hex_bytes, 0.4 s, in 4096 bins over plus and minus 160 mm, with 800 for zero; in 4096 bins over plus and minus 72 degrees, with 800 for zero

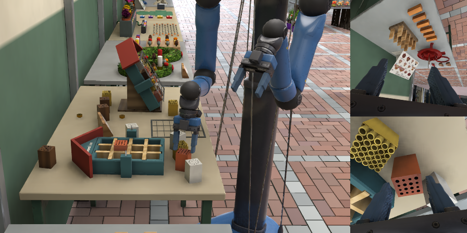R 52 711 1487, -8 97 -24, 94 -1 -34, 60. L 227 391 1243, -43 71 -56, 79 0 -61, 72. Base. Camera 797, 1 36 93, 100 -2 0

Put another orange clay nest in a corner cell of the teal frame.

8017FF8BE8008008005CA8008008008008008003B8800800800
